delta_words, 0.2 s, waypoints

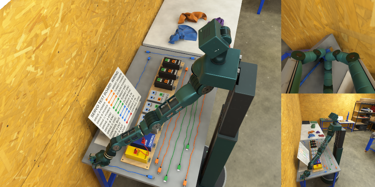R -380 1536 703, -74 63 23, -4 -39 92, 6, tips 0 -15 151, 2 1 143, -15 9 151. Base. Camera 1556, -4 78 62, 100 5 0

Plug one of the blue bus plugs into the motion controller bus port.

R right 2 up 4 near 1 tipaway 0 close 1t500521487i488493491m527484481 B500500500
